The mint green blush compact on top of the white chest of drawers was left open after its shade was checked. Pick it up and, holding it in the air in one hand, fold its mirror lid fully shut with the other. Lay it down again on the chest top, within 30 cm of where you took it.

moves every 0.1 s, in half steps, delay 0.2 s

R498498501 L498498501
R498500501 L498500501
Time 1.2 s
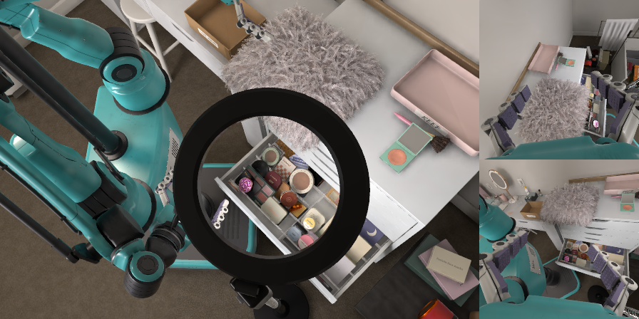C567 R450721322527553580575541447116e381623329 L499694412574560469462500408116e356633392

R498508501e500510500 L498508501e500510500
R498520501e500522500 L498520501e500522500
R498534501e499538502 L498534501e498538501
R498546501e500548500 L498546501e500550500
R498558501e505554494 L498558499e500556500
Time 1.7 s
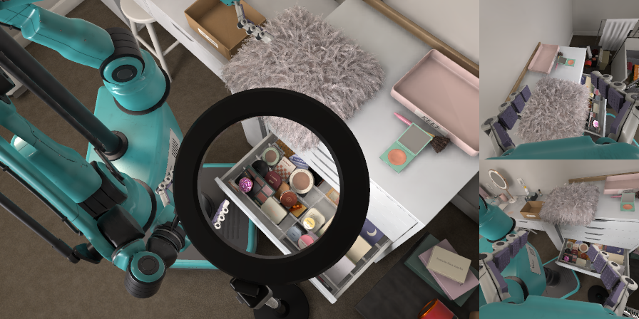C567 R450723322527553580575541447116e382626329 L499696412574560469462500408116e356635392

R498568501e511556488 L498566499e502558501
R498566501e510558491 L498566499e502558501
R498562499e505558494 L498562501e502558499
R498558501e500560500 L498558501e500558500
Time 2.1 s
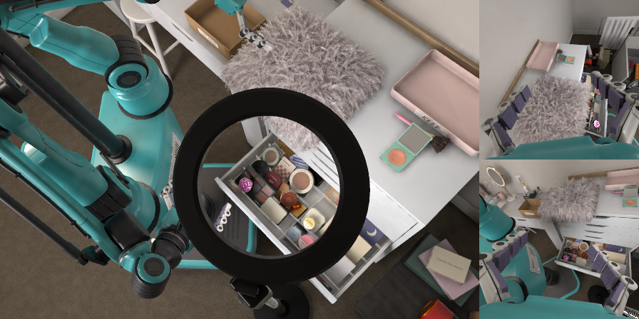C567 R450732322527553580575541448116e383634327 L499706412574560469462500408116e357644392

R496558501e500560500 L496556501e500560500
R498558501e500560500 L496558501e500560500
R498556501e499560502 L496556501e500560500
R498556501e500560500 L498556501e500558500
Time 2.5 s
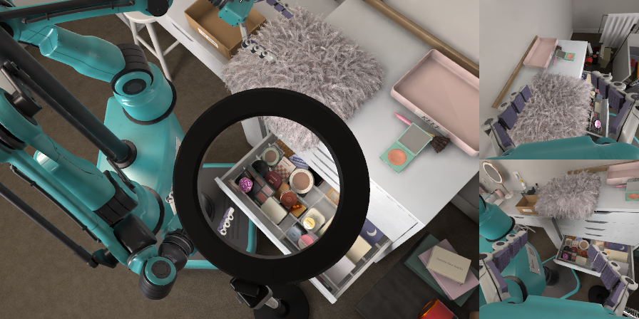C567 R450741322527553580575541448116e383643327 L499715412574560469462500408116e357653392

R498554501e499560502 L498554501e500558500
R498556501e500558500 L498556501e500558500
R498554501e499558502 L498554501e500558500
R498556501e500558500 L498554501e500558500
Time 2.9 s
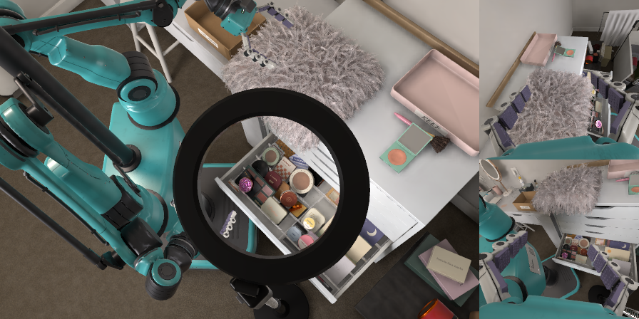C567 R450750322527553580575541448116e383652327 L499724412574560469462500408116e357662392

R498554501e499558502 L498554501e500558500
R498554501e499558502 L498554501e500558500
R498556501e500558500 L498556501e500558500
R498556501e499558502 L498554501e500558500
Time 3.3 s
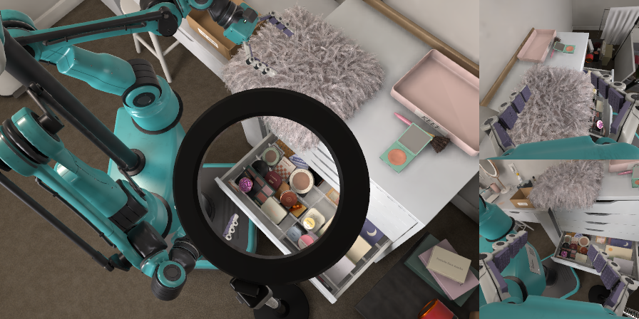C567 R450759322527553580575541448116e383661327 L499733412574560469462500408116e357670392

R498556501e500558500 L498554501e500558500
R498554499e497558503 L498554501e500558500
R498550499e494560506 L498552501e498560499
R498544501e486562517 L498544501e495562497
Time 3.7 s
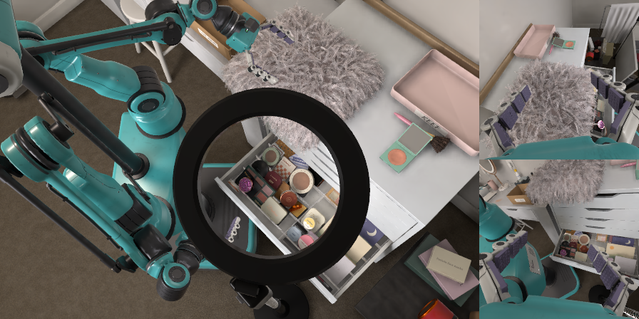C567 R450768322527553580575541448116e383670327 L499742412574560469462500408116e357679392

R498532501e486552515 L498532501e495552497
R498520501 L496520501
hold
hold
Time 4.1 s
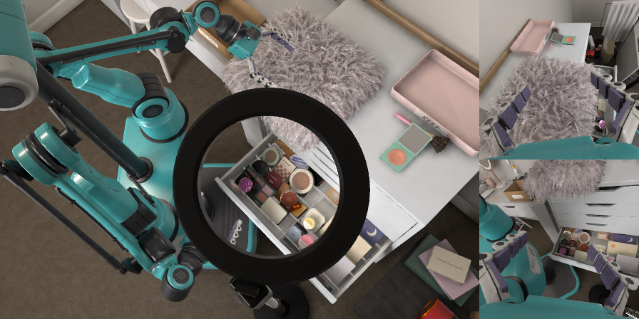C567 R450775322527553580575541447116e381678330 L499748412574560469462500408116e356687392

hold
hold
hold
R519498507498502499500 L517500501498506501500
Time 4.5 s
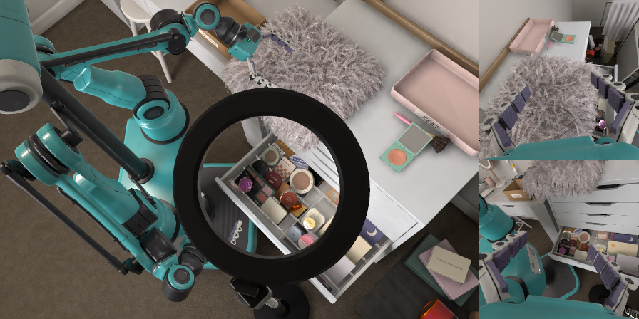C567 R450775322527553580575541447116e382678329 L499749412574560469462500408116e356688391

R541496512497502497500 L538504501494512500483
R572496522494504495500 L568510502490522501500
R598496526491504492497 L589514504488528502460
R616496531489506491500 L604516506486534502460
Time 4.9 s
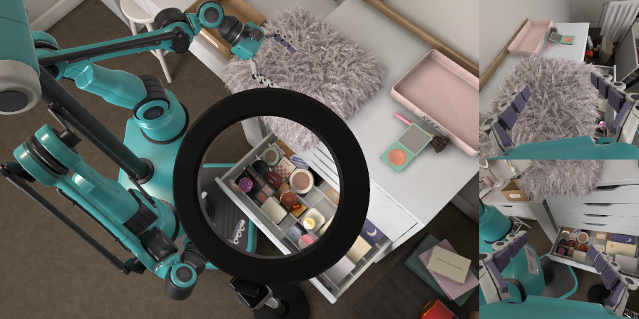C567 R454775324528554579575540446116e381678328 L503750412572559464457498410116e364684394

R627496532487506491495 L613518507484538503460
R632496535486508490500 L619518507484540503466
R634496536488508489500 L621520507482540503460
R634496536488508489497 L621520505482540501467
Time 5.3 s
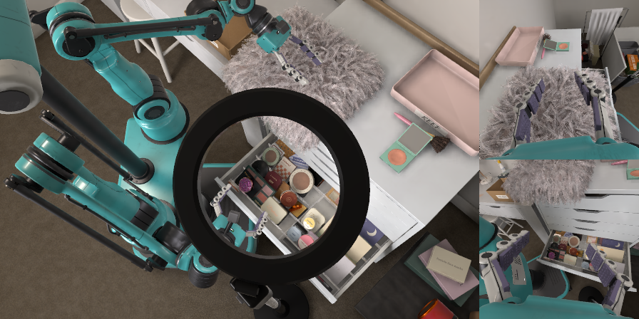C567 R473775328532558575575533443111e384678323 L520753413563557447441491420053e391677406

R634496536488508489495 L619520505482540501471
R634496536488508489500 L619520505484540501500
R634498536488508489500 L619520505484540503500
R636498536488508489500 L619518505484540503500
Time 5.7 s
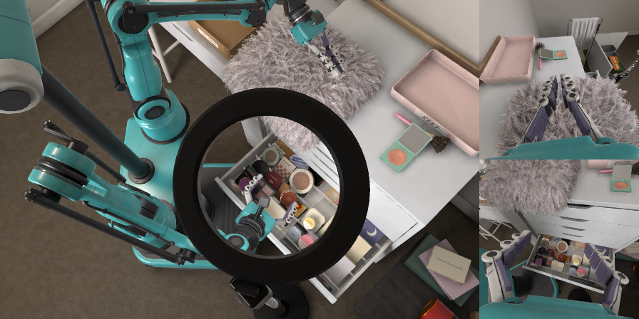C567 R493775334537561570574526438106e393677318 L539756414549552430426483435000e420682419

R636500536488510489495 L617518506482538503500
R636500536488508487500 L609516506484536501500
R636500536488508487500 L595514504485532500500
R636500534486508490500 L574512502489524499500
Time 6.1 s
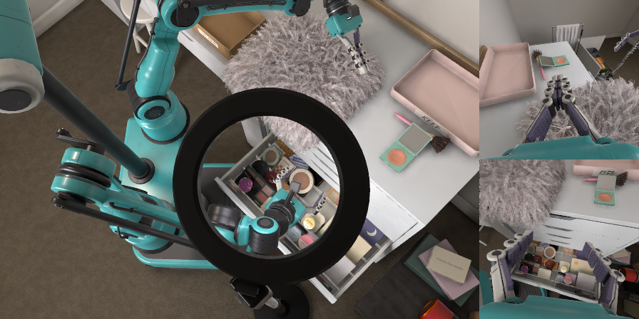C567 R514776340543563565573518434101e404678316 L557759415532546417415476454000e444695429

R636500534486508490500 L554508500492518500500
R636500534488508489500 L532502501
R634502534488508489500 L515498500
R634502534488508489500
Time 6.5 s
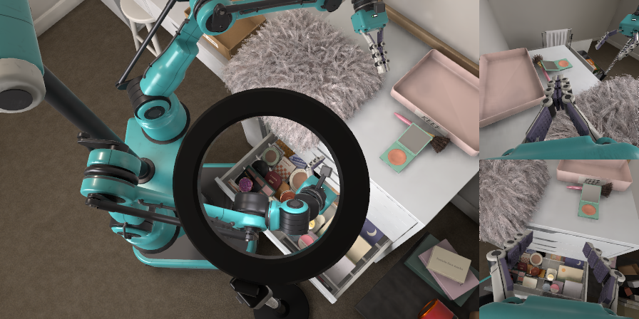C567 R535776345548565559571510430101e417681316 L568761415522542412410474466000e458709433

R632502535488508489500 L499496498
R625502531489506491500
R611502527
R586502522
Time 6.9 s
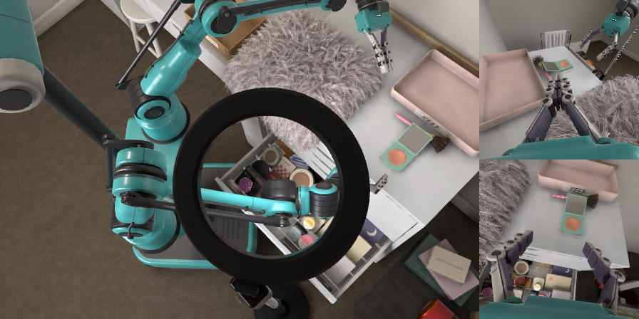C567 R555777351553566553569502428101e429686318 L568761415521541411410474466000e458710433

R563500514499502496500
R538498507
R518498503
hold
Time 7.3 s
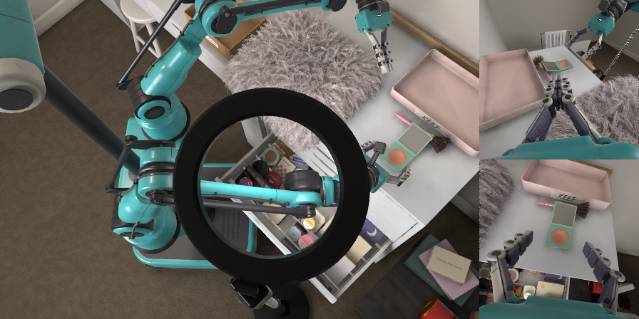C567 R567778354554567551568500427101e437691319 L568762415521541411410474466000e458709433

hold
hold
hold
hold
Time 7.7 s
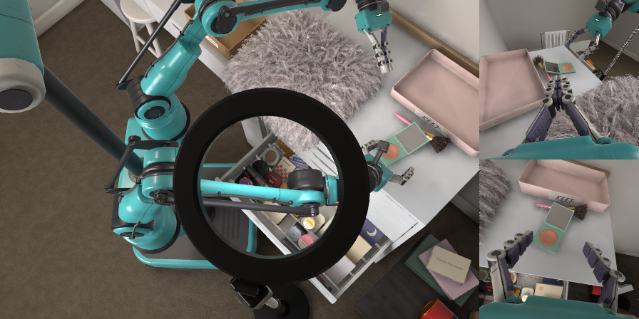C567 R568778354555566551568500427101e438691320 L568761415521541411410474466000e458709433

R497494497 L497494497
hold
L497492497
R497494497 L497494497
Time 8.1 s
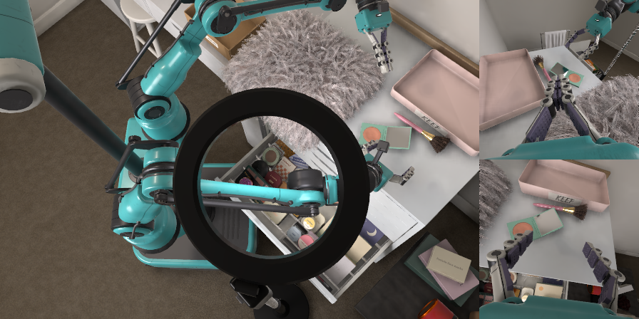C567 R568778354555566551568500427101e438691320 L568761415521541411410474466000e458709433

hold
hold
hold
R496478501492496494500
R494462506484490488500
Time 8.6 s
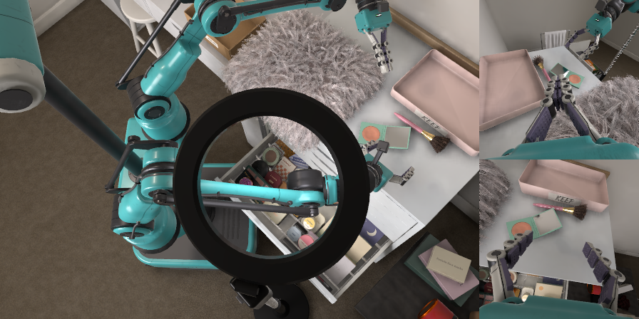C567 R568777354555566551568500427101e438691320 L568761415521541411410474466000e458709433

R488450514468482476500
R481448520452472467500
R476452530435462459500
R470458538421454455500
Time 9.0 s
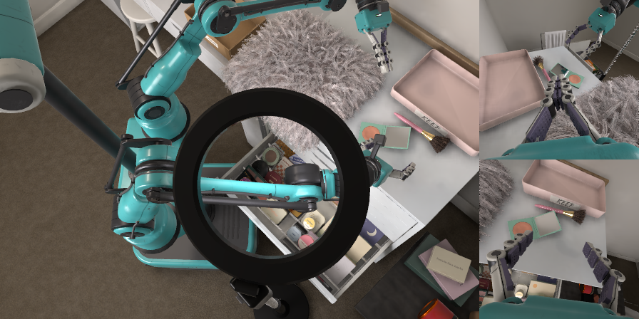C567 R567772355557567546573484433101e433688321 L568761415521541411410474466000e458709433

R464466547411448454500
R459472552406446458500
R457482557403442463500
R454490562401442470500
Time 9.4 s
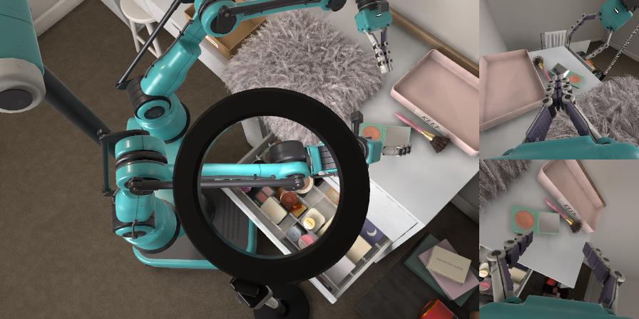C567 R562767362564570532577444470101e424684325 L568761415521541411410474466000e458709433

R452500563401440476500
R452506563400440482500
R455516558401438491500
R459522552401438497500
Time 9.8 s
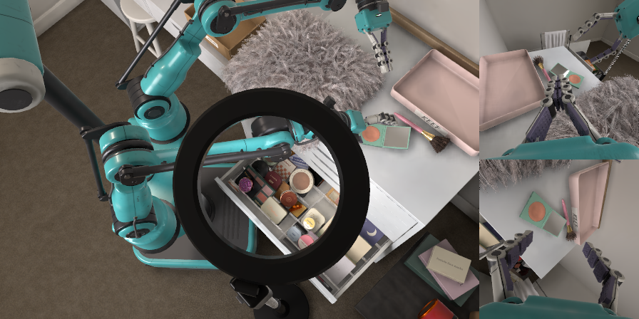C567 R555767372567573514568432527101e419683329 L568761415521541411410474466000e458709433

R465530544403438503500
R471534536404438508500
R477536526414442514500
R482534518425448515500
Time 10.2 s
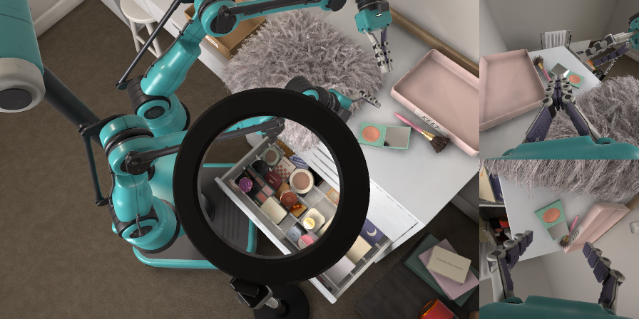C567 R549771379566575497550460577101e421684335 L568761415521541411410474466000e458709433

R488530510442458516500
R491526505456470513500
R494516502473482508500
hold
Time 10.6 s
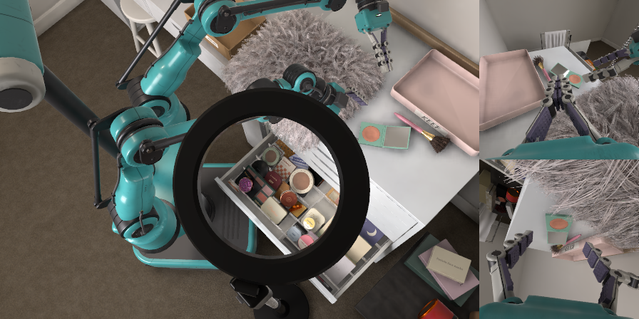C567 R548777382562577486529494595101e425687340 L568761415521541411410474466000e458709433

hold
hold
hold
R515510493500500500495
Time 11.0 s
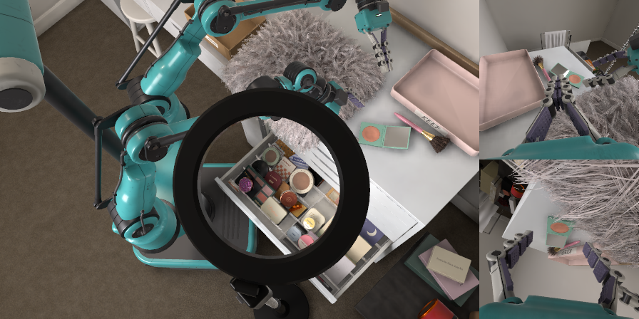C567 R547778382561577484526500597101e426688341 L568761415521541411410474466000e458709433

R533522490500500500490
R546540486
R550552485500500500488
R542554487
R530548489
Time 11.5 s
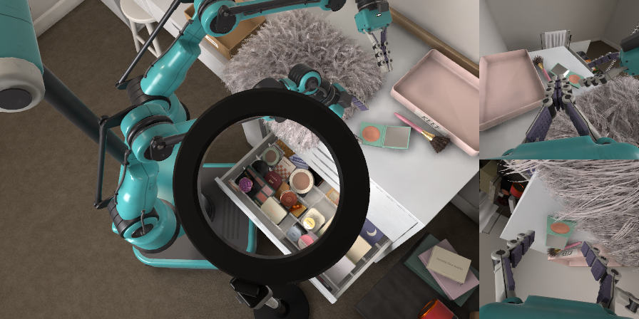C567 R552782381561577483526500597088e431691343 L568761415521541411410474466000e458709433

R519534492
R509522495
hold
R503506497
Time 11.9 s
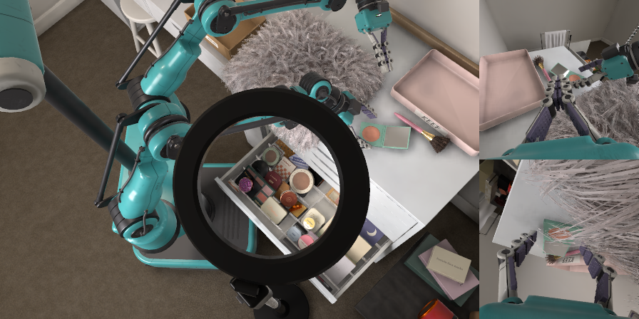C567 R557789379561577483526500597088e436694344 L568761415521541411410474466000e458709433

hold
hold
R501498498501500496500
hold
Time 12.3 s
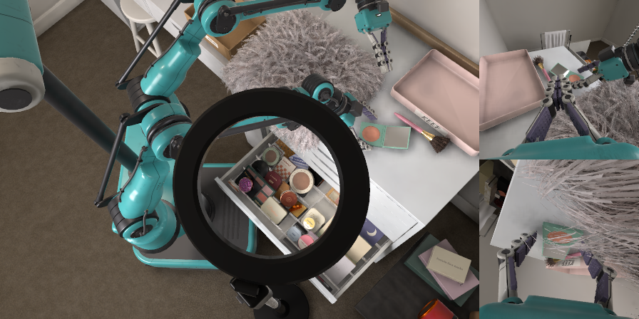C567 R557791379560579484526500597088e437695344 L568761415521541411410474466000e458709433

hold
R499498498499500496478
hold
hold
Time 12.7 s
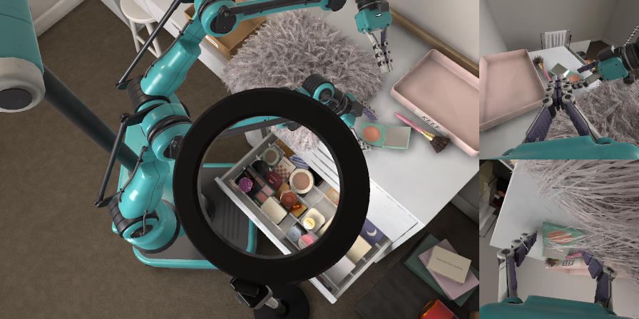C567 R557791379560579484526500597088e437695344 L568761415521541411410474466000e458709433

hold
hold
hold
R501496498
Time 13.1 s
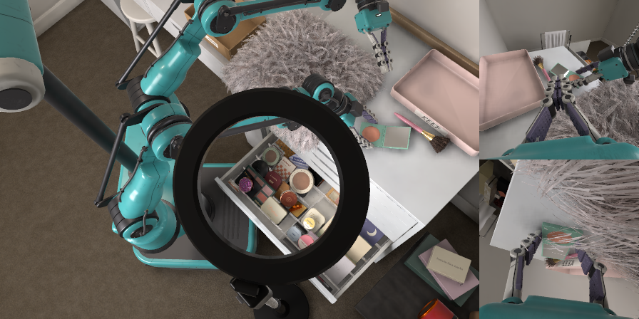C567 R557791379560579484526500597069e437695344 L568761415521541411410474466000e458709433

R501482498
R501468498501496496500
R501458496501486496500
R499452496499474496500
R500452494499464498500
R504450493499456498500
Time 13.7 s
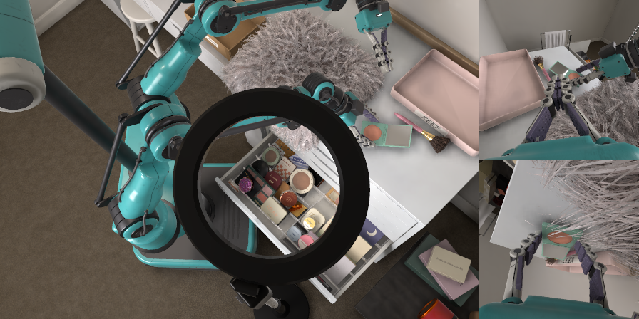C567 R558787379561578486522500597069e435693342 L568761415521541411410474466000e458709433

R506450492499454498500
R509450489499452498500
R509452487500452500500
R512454484500452500500
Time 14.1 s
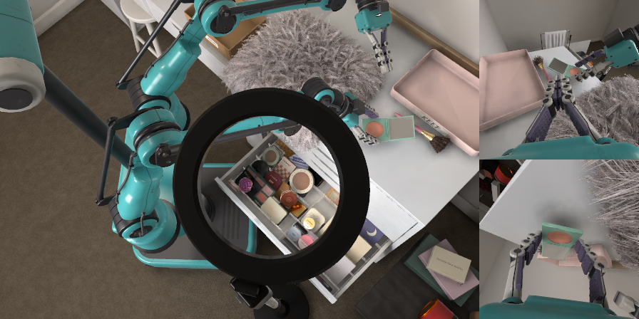C567 R559780378563578499500501600069e430689337 L568761415521541411410474466000e458709433

R511456482500450500500
R514456479500450500500
R516458476500450500500
R518458476500452500500
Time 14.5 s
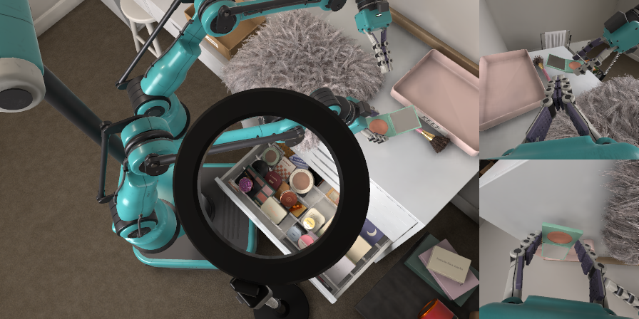C567 R561774376561578515475501597069e429687332 L568761415521541411410474466000e458709433

R517462474502452499500
R519464473501452498500
R520466471501452498500
R522466468499450498500
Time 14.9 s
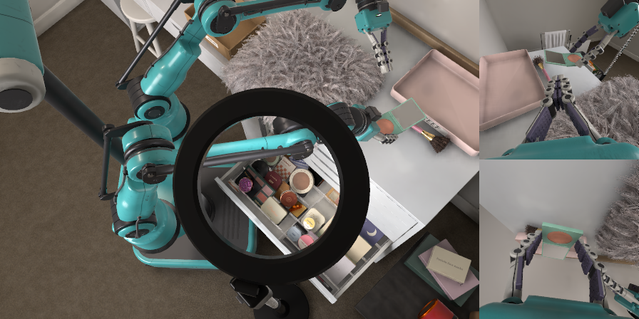C567 R563768373554579530451501587069e430687328 L568761415521541411410474466000e458709433

R522470468500450500500
R522472468500450500500 L499496496
R523474466502452499500 L503500482
R523476466502452499500 L510504465
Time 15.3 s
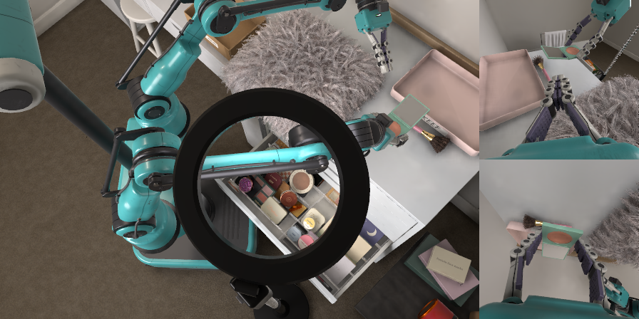C567 R567764369545579543430501572069e436690325 L568761415521541411410474466000e458709433

R524478463500452500500 L520510444
R523480466500452500500 L526514429
R521482466499456498500 L529516424
R518486469500460500500 L524514430
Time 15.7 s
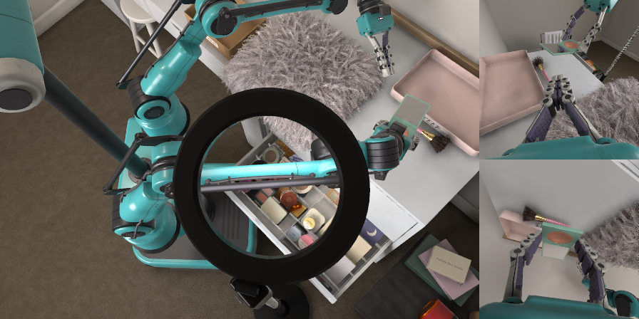C567 R571761364532579553414501552069e445696322 L570762410521541411410474466000e460710431

R513488475502470499500 L520510444
R509490483502478499500 L514508458
R505494488502486499500 L509504474
hold
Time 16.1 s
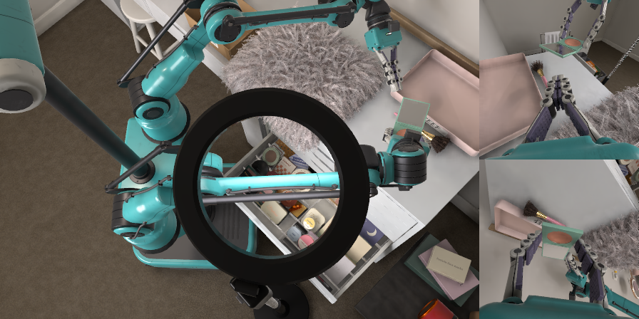C567 R574759359521579558406501533069e454703320 L574765400521541411410474466000e462711427

hold
R498496499
hold
hold
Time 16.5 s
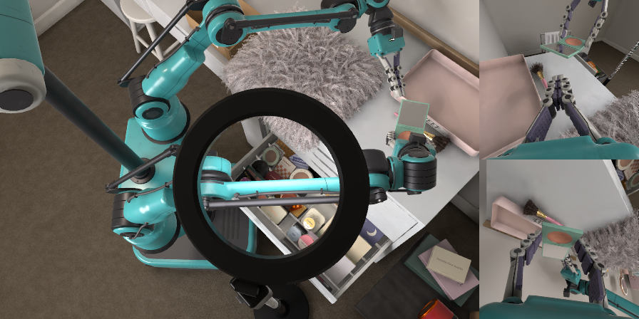C567 R575759358518578559404501529069e455705319 L575766398521541411410474466000e462712427

hold
hold
R498496501
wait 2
L504500484
L511504467500502500500
L521506445
L528502433
L528484433501500498500
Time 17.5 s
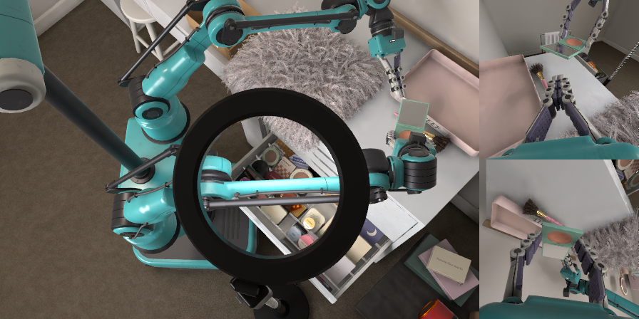C567 R575759359518578559404501529069e455705320 L576766395521541411409474467000e464713425

L522460441
L510436457
L499422471
L490420474
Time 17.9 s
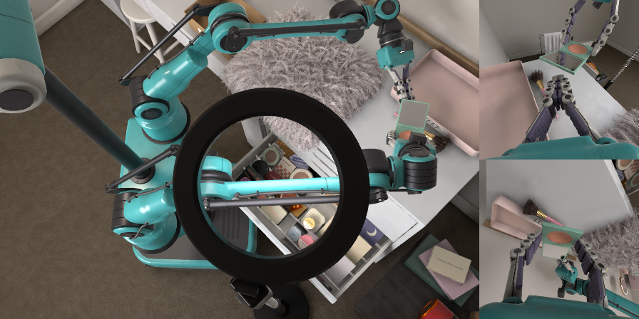C567 R575759359518578559404501529069e455705320 L581764386521542411409475467000e465713421

L486424467
L481438451
L477452440
L477472432
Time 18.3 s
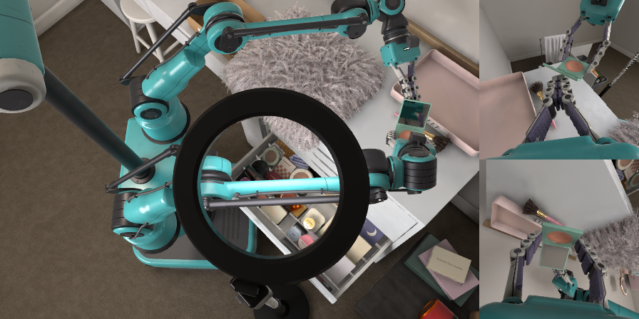C567 R575759359518578559404501529069e455705319 L580753382521542412409475467000e461708419

L476488430
L483504430
L487514437
L491522449502500499500
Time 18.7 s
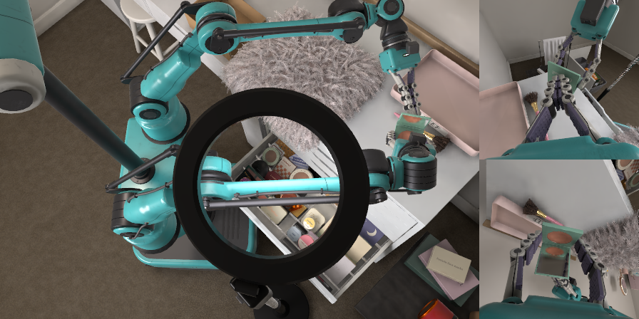C567 R575759359518578559404501529069e455705319 L577749372521542412409475467000e458704415

L491526463506500498500
L492526473517500495500
L492524480531500491500
L492524481542500487500
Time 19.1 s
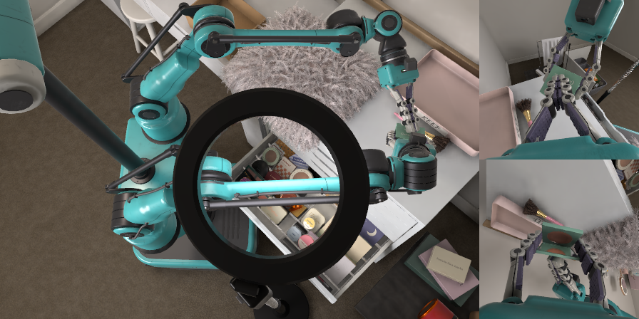C567 R575759358518579559404501529069e455705319 L576753364521543412409476466000e457703412

L493522485550500485500
R496492501500500500506 L495520489550500485500
L496520493546500486500
L496516495533500490500
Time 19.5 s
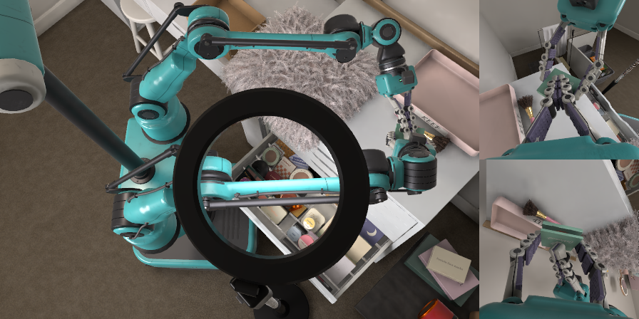C567 R575759358518579559404500529069e455705320 L575756361525558423408489462000e453699408

L499508496
L499488498510500497500
R498486501 L497466503
L489446524
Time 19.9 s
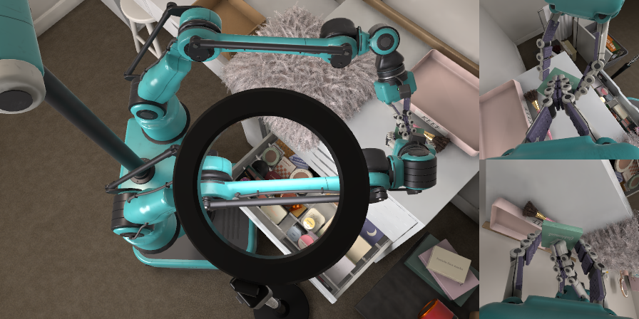C567 R575760359518579558404501529069e455705320 L574757361528569433408500461000e450697406

L475436554
L462440587
L455450606
L456464601
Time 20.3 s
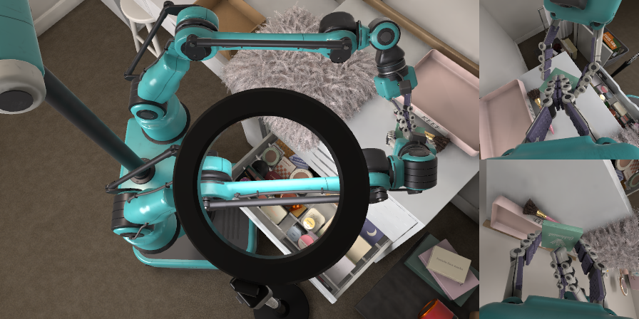C567 R575758359518579559404500529069e455705320 L573750365528570434408501461000e447694408

L462476587
L474488558
L485492532
hold
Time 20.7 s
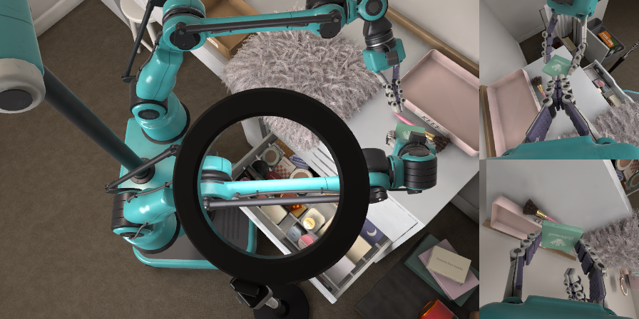C567 R575758359518579559404500529069e455705320 L567745380529569434408501461000e441690412

hold
hold
hold
hold
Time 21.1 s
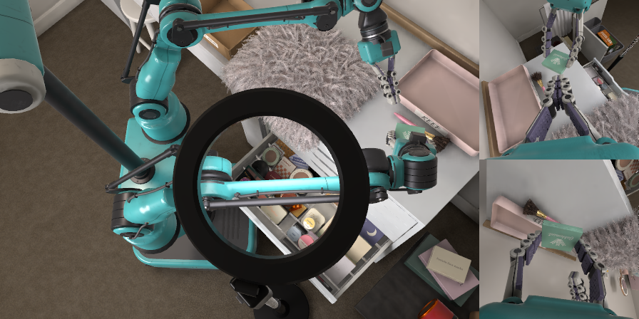C567 R575758359518579559404500529069e455705320 L565745383528570434408501461000e441690413

R495498504500508500500 L498498499500500500529
R490500509500516500500 L498498499500500500540
R484504515499526502500 L498498499500500500540
R481506520499536502500 L496496501500500500540
R478508523497542505500 L498496501500500500540
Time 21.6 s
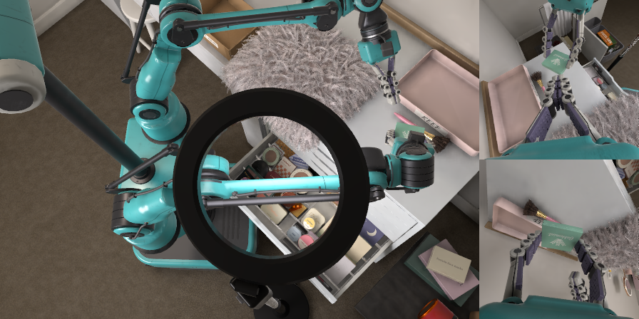C567 R574759360521579558406500535069e453703320 L565745383528570434408501461010e441690413

R477510526497546505500 L498496501500500500540
R477512528497548505500 L498496499500500500540
R477512526497548505500 L498496499500500500540
R477514528497550505500 L498496499500500500531
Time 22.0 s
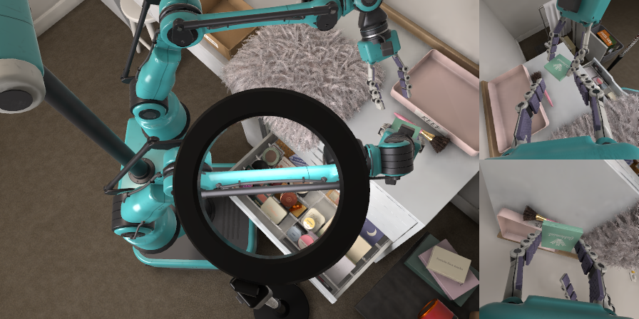C567 R571761364532580550417498555069e444695323 L565745383528570434408501461085e441690413

R477514526495550506500
R477516526497550505500
R477516526497548505500
R478518523497548505500
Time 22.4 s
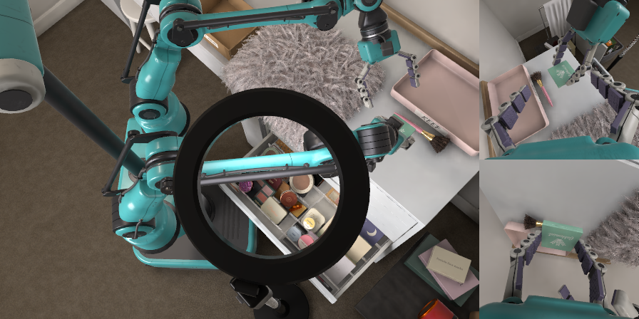C567 R568764368541582539434497575069e437691326 L565745383528570434408500461116e441690413

R478520523497548505500
R478520523497550505500
R478522523497550505500
R480522523498550507500
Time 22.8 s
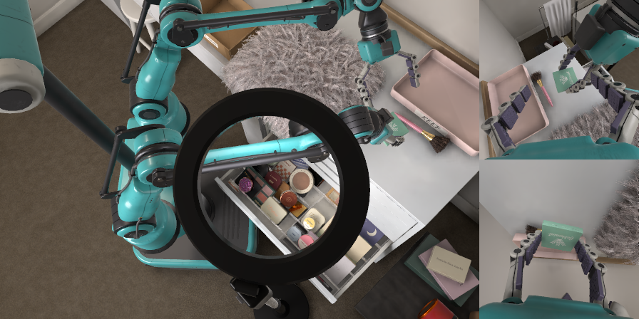C567 R565768372548584527455497589069e433689329 L565745383528570434408500461116e441690413

R480528523493550504500
R480532525489552504500
R480536525484552501500
R481542527479554498500
